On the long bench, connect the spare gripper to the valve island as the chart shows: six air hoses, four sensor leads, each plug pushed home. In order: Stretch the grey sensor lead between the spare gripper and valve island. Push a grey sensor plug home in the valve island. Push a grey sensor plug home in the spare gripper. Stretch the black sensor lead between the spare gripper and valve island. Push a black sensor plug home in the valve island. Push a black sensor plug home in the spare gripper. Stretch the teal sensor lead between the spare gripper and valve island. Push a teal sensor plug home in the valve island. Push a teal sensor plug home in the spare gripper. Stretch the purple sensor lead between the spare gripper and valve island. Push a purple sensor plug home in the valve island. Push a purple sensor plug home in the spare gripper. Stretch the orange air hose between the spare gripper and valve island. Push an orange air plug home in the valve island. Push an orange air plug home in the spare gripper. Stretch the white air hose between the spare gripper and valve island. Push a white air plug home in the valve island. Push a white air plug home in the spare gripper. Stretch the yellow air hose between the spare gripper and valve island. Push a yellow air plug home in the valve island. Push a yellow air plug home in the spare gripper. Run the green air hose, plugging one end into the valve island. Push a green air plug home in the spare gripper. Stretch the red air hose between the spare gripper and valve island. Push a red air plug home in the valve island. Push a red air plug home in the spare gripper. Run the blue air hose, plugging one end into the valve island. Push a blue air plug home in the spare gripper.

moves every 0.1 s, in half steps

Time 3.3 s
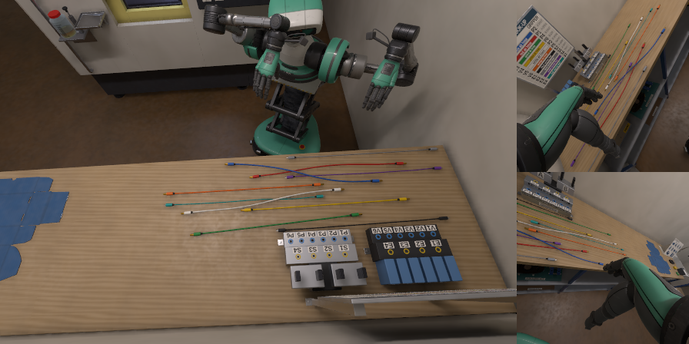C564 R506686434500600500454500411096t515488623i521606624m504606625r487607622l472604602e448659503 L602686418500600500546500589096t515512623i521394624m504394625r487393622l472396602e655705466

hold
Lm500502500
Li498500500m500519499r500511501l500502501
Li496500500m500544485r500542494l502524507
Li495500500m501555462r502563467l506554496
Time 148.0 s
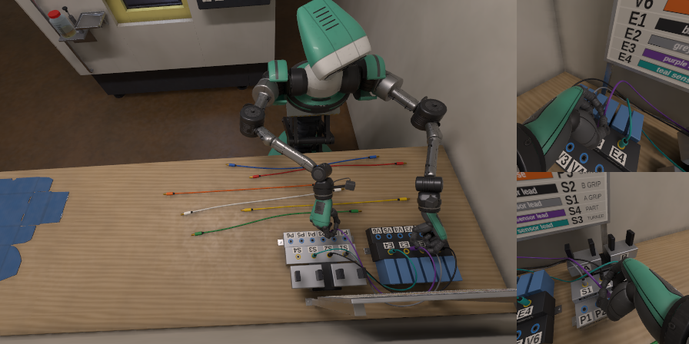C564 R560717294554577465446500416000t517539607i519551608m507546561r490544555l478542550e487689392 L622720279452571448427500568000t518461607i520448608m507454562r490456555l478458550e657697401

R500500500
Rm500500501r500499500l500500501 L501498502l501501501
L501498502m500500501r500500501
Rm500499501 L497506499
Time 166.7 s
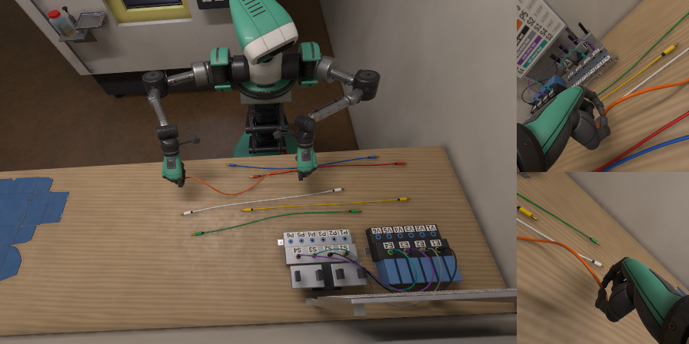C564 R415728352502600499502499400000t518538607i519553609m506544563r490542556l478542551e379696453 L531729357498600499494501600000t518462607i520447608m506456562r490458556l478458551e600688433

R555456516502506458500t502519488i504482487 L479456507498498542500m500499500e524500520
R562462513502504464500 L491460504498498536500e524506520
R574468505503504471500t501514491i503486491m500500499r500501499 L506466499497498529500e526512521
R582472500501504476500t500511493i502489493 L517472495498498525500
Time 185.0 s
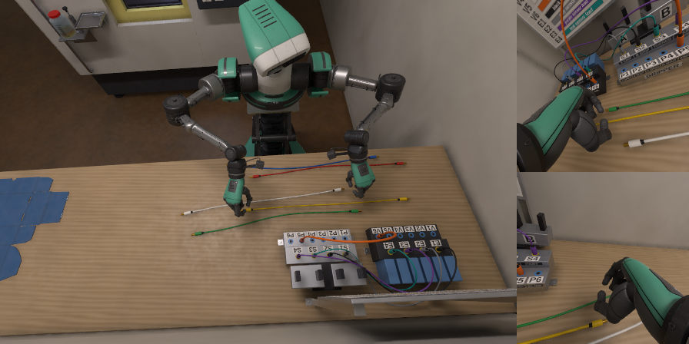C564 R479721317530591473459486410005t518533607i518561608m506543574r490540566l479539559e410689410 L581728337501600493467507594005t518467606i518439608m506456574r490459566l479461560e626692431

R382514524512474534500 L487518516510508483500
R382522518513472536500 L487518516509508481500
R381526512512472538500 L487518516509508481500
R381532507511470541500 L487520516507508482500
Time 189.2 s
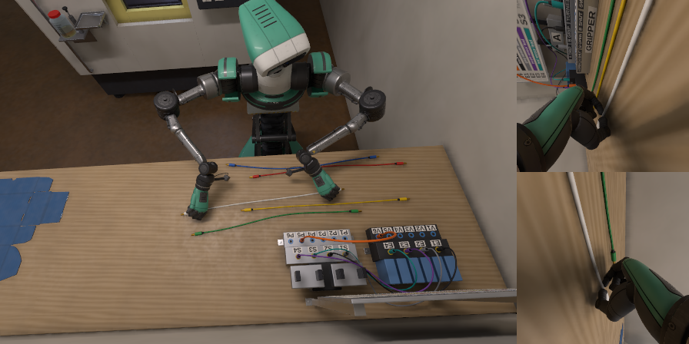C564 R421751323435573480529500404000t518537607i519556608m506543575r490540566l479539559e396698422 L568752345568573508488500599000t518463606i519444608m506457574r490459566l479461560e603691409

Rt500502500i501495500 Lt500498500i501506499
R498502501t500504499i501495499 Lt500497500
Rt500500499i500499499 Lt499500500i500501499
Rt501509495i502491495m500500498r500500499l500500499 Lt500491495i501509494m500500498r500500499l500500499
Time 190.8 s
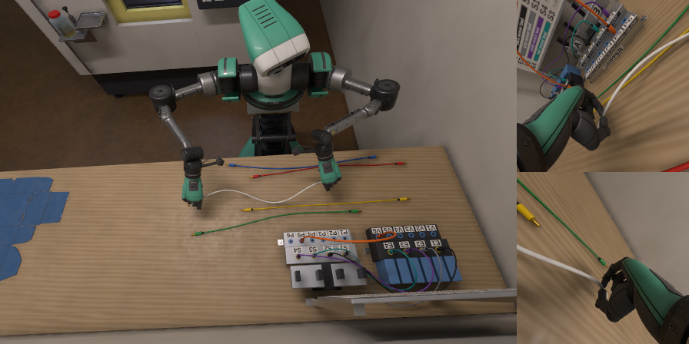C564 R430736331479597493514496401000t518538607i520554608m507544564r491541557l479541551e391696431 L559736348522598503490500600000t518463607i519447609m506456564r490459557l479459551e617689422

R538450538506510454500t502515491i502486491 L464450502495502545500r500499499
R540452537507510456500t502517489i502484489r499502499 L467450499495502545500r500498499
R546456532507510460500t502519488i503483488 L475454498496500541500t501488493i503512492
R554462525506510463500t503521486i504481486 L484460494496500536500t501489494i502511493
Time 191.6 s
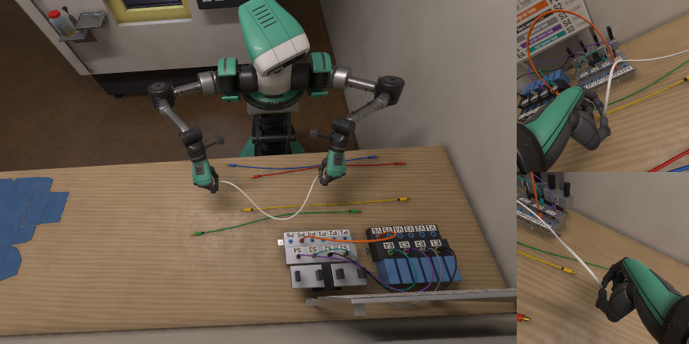C564 R454720341528596499500499400000t518538607i519554608m507546562r490543555l478543550e390693433 L551720346472596497491500600000t519463607i520447609m506455562r490457556l478458551e624692430

R596484485502504488500m500500501e533480451 L543484479498498512500
R602486478501504493500t502513493i502488493r500500501l500499501e547472441 L551486476499496507500
R607488476500504496500t501512493i501489493 L556488474
R609488475499504498500i502489493 L559488475499496503500
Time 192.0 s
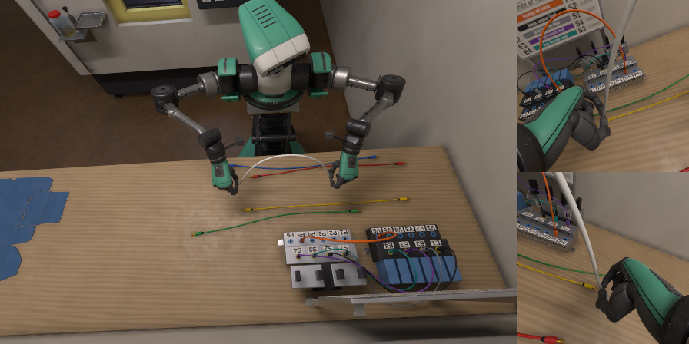C564 R475717337534594499497500400000t518537607i519553608m507546562r490543556l478542551e399688421 L560717341467594496489500599000t519463607i520447609m506455562r490457556l478458551e627694433

R609488475499504498500l501500500 L559490475499496503500
R607488476498504496500 L559490475499496503500
R607488476498504496500t502514492i502487492 L558488473499496503500
R606488474498504496500t502516490i503485490 L556488474499496503500
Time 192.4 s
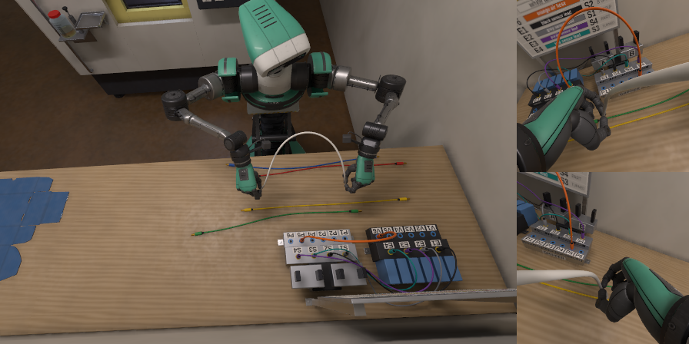C564 R497715332535594499495501400000t518537607i519553608m507546563r490543556l478542551e414683409 L572714335465594495486500599000t519463607i520447609m506455562r490457556l478458551e628695434

R609488475498506496500t502518488i503484488e590476457 L557488476501496502500
R607490476t503520486i504482486 L559490475501496502500
R607488476497504499500t504522485i505480485 L559488475499496503500
R601488477498504496500t504523484i505479484 L555490476498496501500
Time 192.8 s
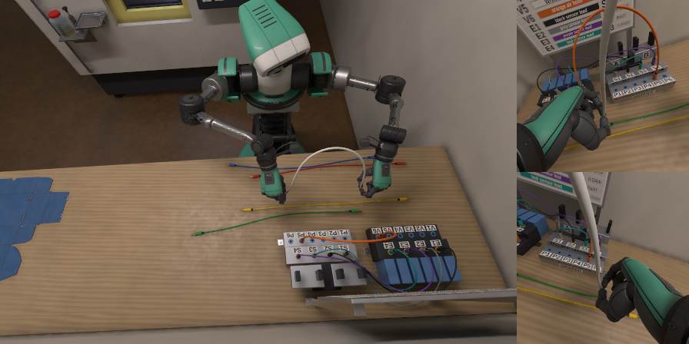C564 R519713327536593497492500400000t517538607i519553608m507546563r490543556l478542551e433680401 L584712330463593494483500599000t519463607i520447609m506455562r490457556l478458551e627695433

R570492485 L537492484
L515496494500498500500e499492498
hold
R494498501t503520487i504482487r500500499
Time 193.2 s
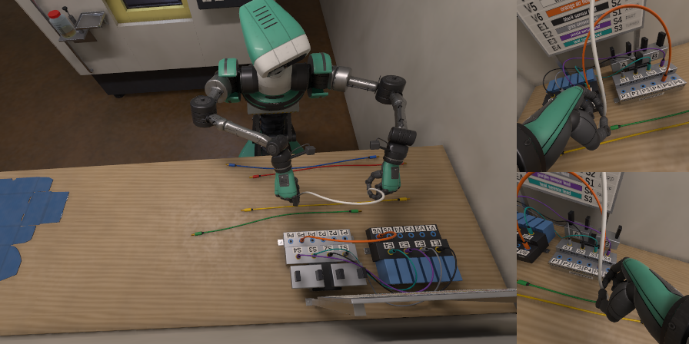C564 R528712325538593497490501400000t517538607i519553608m507546563r490543556l478542551e442680399 L589712327463593494482500598000t519463607i520447609m506455562r490457556l478458551e627694433

Rt502516490i503486491m500500499r500501499l500500499
Rt501512493i502489493
hold
Rl500500501
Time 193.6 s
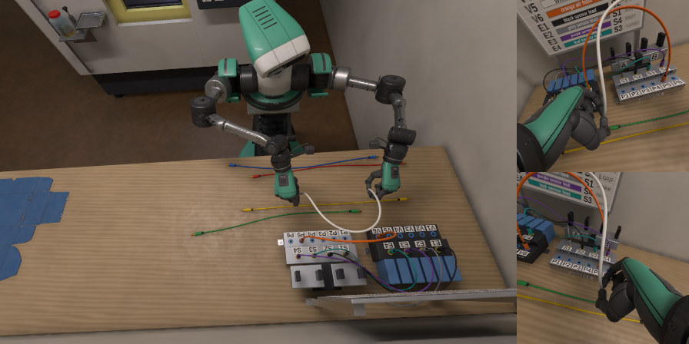C564 R528712325538593496490500400000t518537607i520553608m507546562r490544555l478542550e441680399 L589711327463593493482500598000t519463607i520447609m506455562r490457556l478458551e627694433

Rt501512493i501489493m500500501r500499500 L501500502
hold
hold
Rl501500500 L500498500
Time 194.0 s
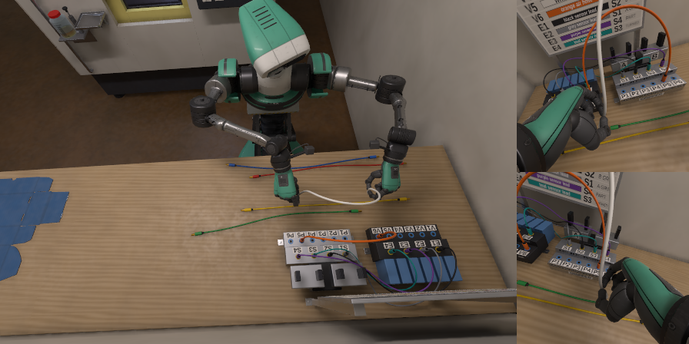C564 R528712325538593496490500400000t518537607i520553608m507546563r490543555l478542551e441680399 L589712328463593493482500598000t519463607i520447609m506455562r490457556l478458551e627694433

hold
B500503500
B501514501
B502528502
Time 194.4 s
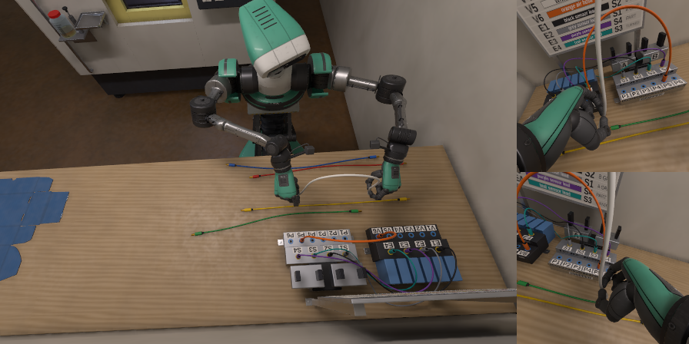C564 R529712325538592496490500400000t518537607i520553608m507546563r490543555l478542551e443680399 L590711328464593493482500598000t519463607i520447609m506455562r490457556l478458551e629694433

R511500500499500503500 B502540503
B502543503
B502538503
B501525502
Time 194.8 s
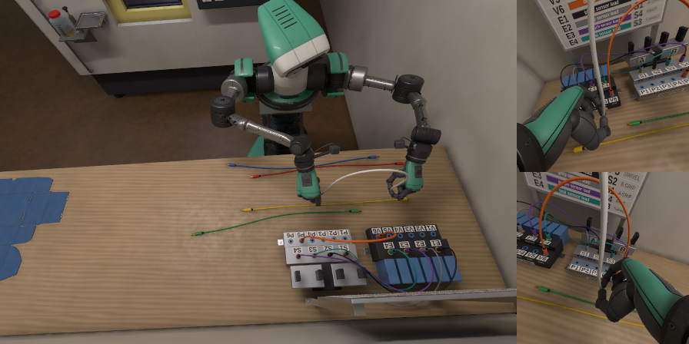C564 R549712325537593496491500400000t518537607i520553608m507546563r490543555l478542551e461680398 L610712328463593493481500598000t519463607i520447609m506455562r490457556l478458551e646694434

hold
hold
hold
hold
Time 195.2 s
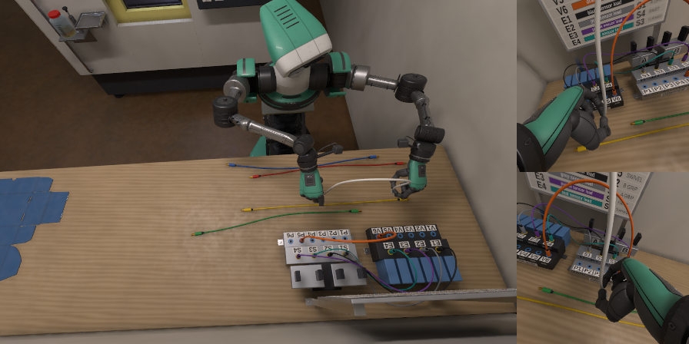C564 R549712325538593496491500400000t518537607i520553608m507546563r490543555l478542551e463680398 L610711328464593493481500598000t519463607i520447609m506455562r490457556l478458551e648694434

hold
hold
hold
hold
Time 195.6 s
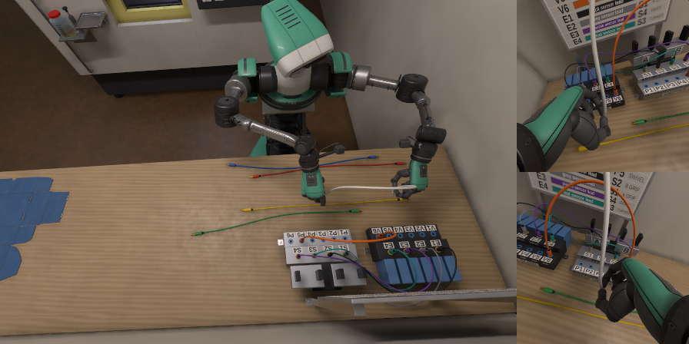C564 R551712325537593497491500400000t518537607i520553608m507546563r490543555l478542551e463680398 L612711328463593493481500598000t519463607i520447609m506455562r490457556l478458551e648694434

hold
hold
hold
hold
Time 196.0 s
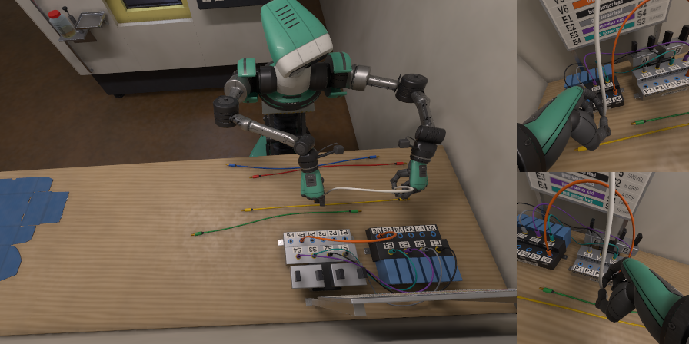C564 R551712325537593496491500400000t518537607i520553608m507546563r490543555l478542551e463680398 L612711328463593493481500598000t519463607i520447609m506455562r490457556l478458551e648694434

hold
hold
hold
R498508496497510493500 L504510459495488509500
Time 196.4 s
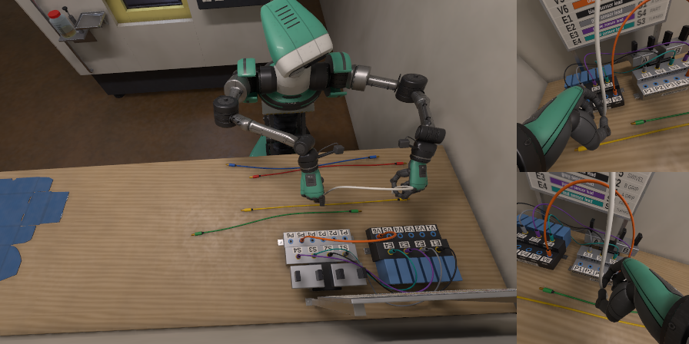C564 R550712325537593496491500400000t518537607i520553608m507546563r490543555l478542551e463680398 L611711328463593493481500598000t519463607i520447609m506455562r490457556l478458551e648694434

R499518492496518484500 L507522419492476517500
R498526486496524480500 L508532401490470522500t500488493i501512492
R499526483496526480500 L508530405488468523500t501485491i502514490
R499522483495526483500 L507528419487466521500t501483490i502516489
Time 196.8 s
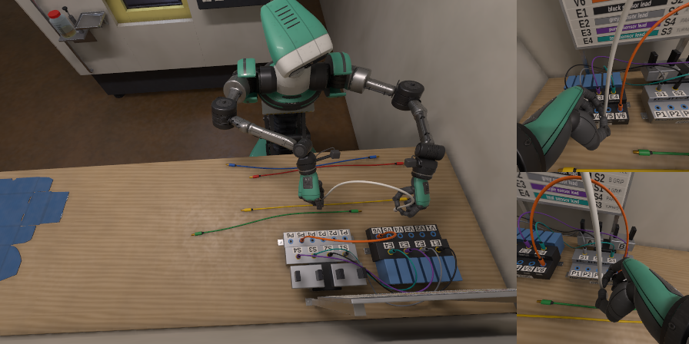C564 R551716322547587488476499403000t518537607i520553608m507546563r490543555l478542551e461682397 L612717310453586480463502593000t518463607i519447609m506455562r490457556l478458551e643697425

R501520482493526483500 L504524433486464519500t502481488i504517487e478504474
R500520478494528485500 L504522448486462519500t503479486i505519485
R500524474494530485500 L502522460486460519500t503478484i505521483
R501524471494530485500 L501524467489458520500
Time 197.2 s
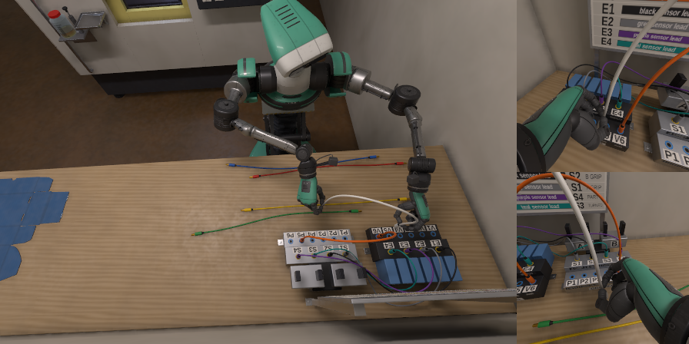C564 R551720317553581474458499409000t518537607i520553608m507546563r490543555l478542551e463684396 L613721298450577461440502580000t518462607i519447609m506455562r490457556l478458551e639698421

R503522472494528485500 L500522470488462518500
R501512482496518491500 L500512480492474512500t502481488i504518487
R499504494 Lt502485491i503514490m500499499r500500499l500499499
Lt501489494i502511493
